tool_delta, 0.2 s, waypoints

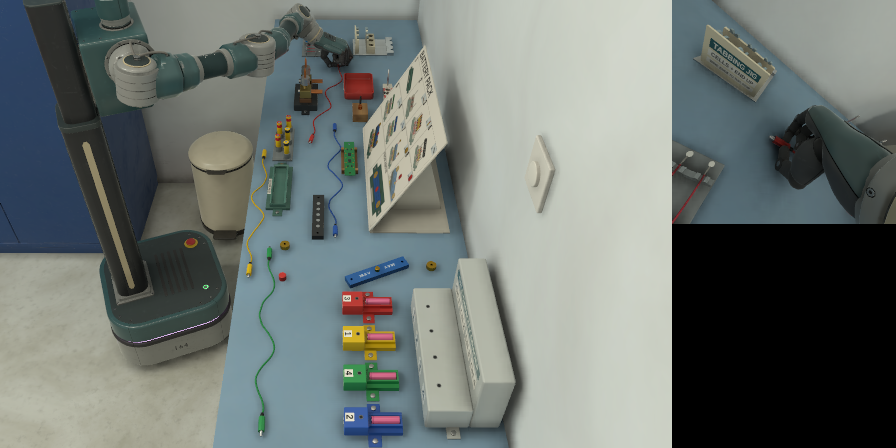R 22 1044 1833, 16 99 0, 99 -16 0, 0, tips 17 37 105, 19 57 108, 6 44 64, -10 41 57, -22 40 52. Base. Camera 1040, 1 69 72, 100 -1 0

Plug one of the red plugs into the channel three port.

R500501494500500500500t505526480i507472476m500501499r500501499l500500500 B500500500
